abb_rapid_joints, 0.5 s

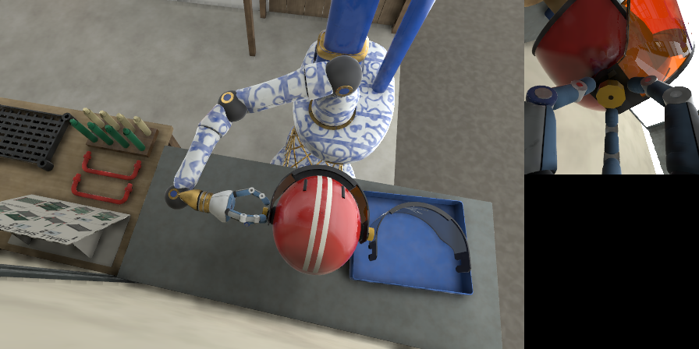R joints 78 103 91 67 -13 100 -117, 474 -157 206, 1 100 1, -40 0 92, 45, tips 0 -30 146, 26 15 146, -26 15 147. Torso joints 513. Base. Camera 665 -84 1012, -35 -11 -93, -20 98 -4
MoveAbsJ [78.3,103.4,91.3,67.3,-13.2,100.2,-117.3], vmax, fine, tool0;
g_MoveTo 44.6;
Set_thumb [0.0,-30.5,146.2];
Set_index [26.1,15.3,146.4];
Set_middle [-26.1,15.3,146.5];
Set_torso [512.5];
Set_base [0.0,0.0,0.0];

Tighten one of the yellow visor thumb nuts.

MoveAbsJ [78.3,101.8,88.7,67.4,-11.2,99.8,-110.2], vmax, fine, tool0;
g_MoveTo 15.6;
Set_thumb [0.0,-13.2,141.3];
Set_index [5.7,3.5,138.6];
Set_middle [-6.0,3.5,138.7];
Set_base [0.0,-0.1,0.0];
